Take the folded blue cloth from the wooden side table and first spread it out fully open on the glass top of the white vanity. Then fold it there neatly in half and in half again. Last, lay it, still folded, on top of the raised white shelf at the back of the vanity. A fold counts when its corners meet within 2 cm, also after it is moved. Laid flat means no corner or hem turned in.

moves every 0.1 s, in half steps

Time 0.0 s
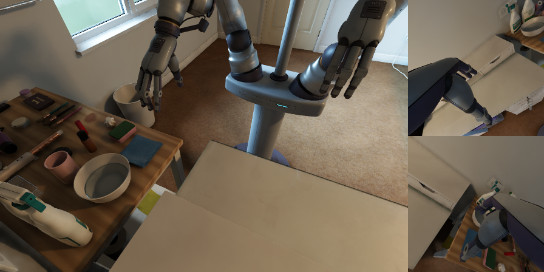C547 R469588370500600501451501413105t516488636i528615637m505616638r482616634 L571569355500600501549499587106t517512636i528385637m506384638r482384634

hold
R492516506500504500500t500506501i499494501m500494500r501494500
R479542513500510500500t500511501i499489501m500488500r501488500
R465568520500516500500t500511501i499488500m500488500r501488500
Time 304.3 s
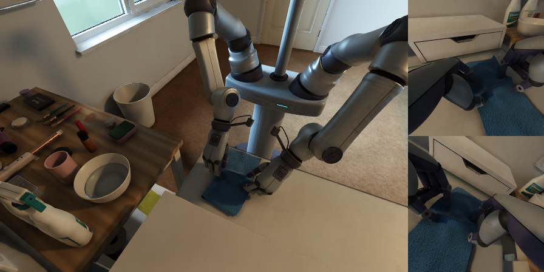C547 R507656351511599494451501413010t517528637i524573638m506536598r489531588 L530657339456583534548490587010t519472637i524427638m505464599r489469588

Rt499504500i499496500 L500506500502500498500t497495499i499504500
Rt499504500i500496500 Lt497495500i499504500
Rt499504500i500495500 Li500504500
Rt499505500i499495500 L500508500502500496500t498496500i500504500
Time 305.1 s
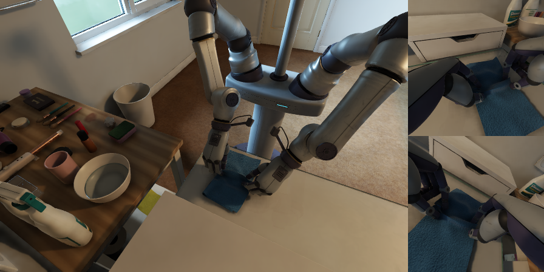C547 R507656351511599494451501413000t517536638i523564639m505537598r489531588 L530657339457583535548488587000t519464638i524435639m506464599r489469588

Rt499502499i499493499 Li499507499
Rt500509497i500492497
Rt501521493i498480492m500498496r500499496 Li499505500
Rt503532488i498471485m500498495r500498495 Li499505500
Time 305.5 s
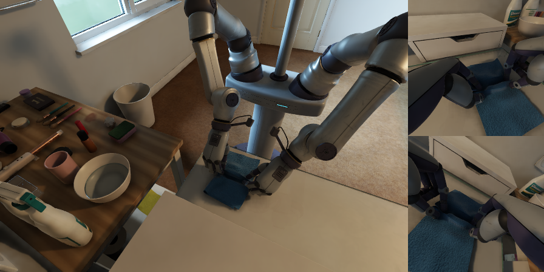C547 R507656351511599494451501413000t517540637i523557637m506537598r489530587 L530657339457583535548488587000t519465637i523441638m506464599r489469588

Rt503531487i498473485m500498495r500499495 Li499505499
Rm500498495r500499495 Li499506498
Rm500498495r500499495 Lt498495499i500506498m500500499r500500499
Rm500498495r500499495 Lt499484495i499517493m500501496r500501496
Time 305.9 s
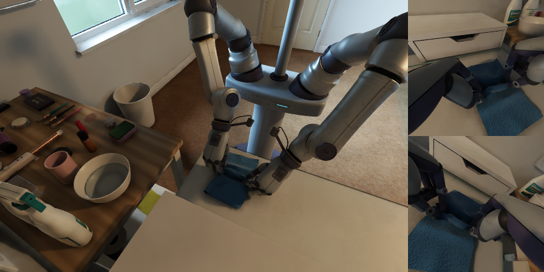C547 R507656351511599494451501413000t517541637i523556637m505536595r489529580 L530657339457583535548488587000t519465637i523444638m506464599r489469588

Rm500498495r500499495 Lt500473490i498527486m500502495r500502495
Rm500498495r500499495 Lt501471488i498529483m500502495r500501495
Rm500498495r500500495 Li498529484m500502495r500501495
R500502502502500500500m500498495r500500496 L502502500t501471489m500502495r500501495
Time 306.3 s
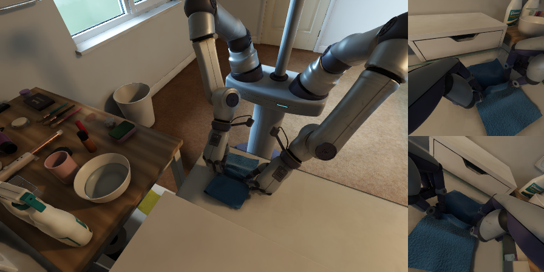C547 R507656351511599494451501413000t517541637i523556637m506535591r489527574 L530657339457583535548488587000t520464636i523446638m505466592r489471582

R502486500504500498500m500498495r500500497 L504486500498502500500m500502495r500501495
R504466500504498498500m500499495r500500498 L504466500496500502500t501470488i498529483m500501495r500501495
R504450500504498498500m500499495 L506450500494498502500t501469488i498530483m500501495r500501495
R506444500506498496500m500499495 L508444502496500502500m500501495r500500495
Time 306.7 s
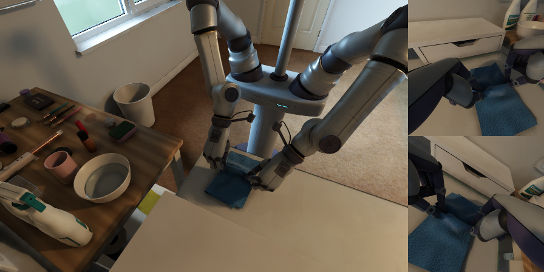C547 R508650351512599498452504413000t517541636i523556637m505534588r489528571 L530651339456584533548491587000t518464637i523447638m506468586r489472575

R512440501m500499495 L514442503498500502500m500501495r500500495
R518440503504498498500m500499495 L520442505t502469487m500500496
R526440505m500499495 L524440507500498500500t503468487i498530482m500500496
R530440508502498498500i498473485m500499495 L530442510
